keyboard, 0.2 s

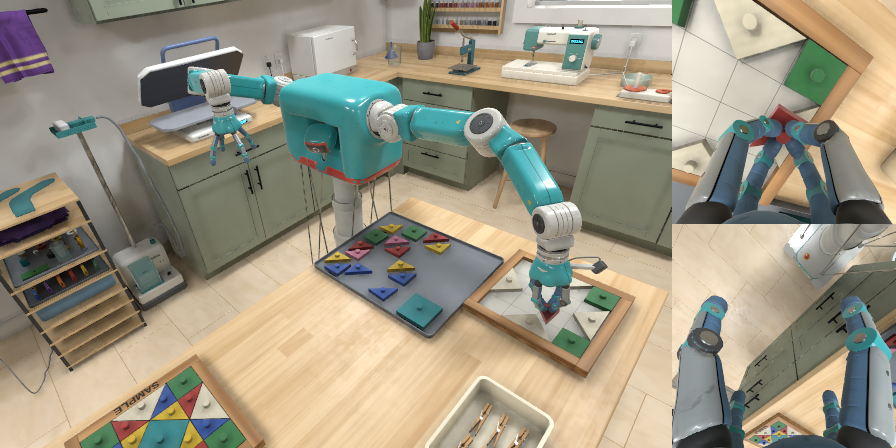R -365 469 1129, 0 100 0, 68 0 -73, 126, tips 0 -73 123, 72 0 123, 0 72 123, -72 0 123. L 411 686 624, 7 99 -13, 45 -15 -88, 10, tips 0 11 123, 12 0 122, 0 -12 122, -11 0 122. Base. Camera 766, -5 56 83, 100 10 0

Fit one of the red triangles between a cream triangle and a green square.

L> d10 f10 s5 k1 q4 x10
